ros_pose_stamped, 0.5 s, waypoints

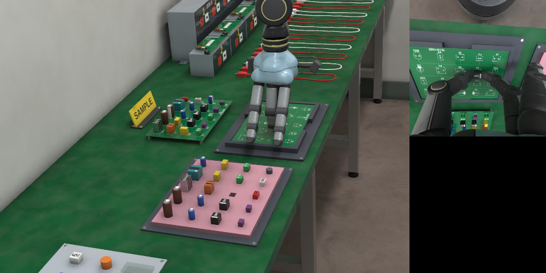R 557 42 33, -1 4 -100, -20 98 4, 15, tips 0 -21 176, 30 111 168, 0 18 178, -30 116 164. Camera -110 1329 736, 50 -74 -45, -85 -52 -9
pose: {position: {x: 0.5566, y: 0.0416, z: 0.0328}, orientation: {x: 0.102, y: -0.994, z: -0.022, w: 0.001}}
gripper: {position: 0.0151}
thumb: {thumb_x: 0.0000, thumb_y: -0.0208, thumb_z: 0.1761}
index: {index_x: 0.0303, index_y: 0.1111, index_z: 0.1680}
middle: {middle_x: 0.0000, middle_y: 0.0176, middle_z: 0.1783}
ring: {ring_x: -0.0303, ring_y: 0.1164, ring_z: 0.1642}

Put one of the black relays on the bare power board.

pose: {position: {x: 0.5567, y: 0.0418, z: 0.0299}, orientation: {x: 0.102, y: -0.994, z: -0.022, w: 0.001}}
gripper: {position: 0.0001}
thumb: {thumb_x: 0.0000, thumb_y: -0.0188, thumb_z: 0.1751}
index: {index_x: 0.0303, index_y: 0.1141, index_z: 0.1660}
middle: {middle_x: 0.0000, middle_y: 0.0146, middle_z: 0.1773}
ring: {ring_x: -0.0303, ring_y: 0.1167, ring_z: 0.1641}
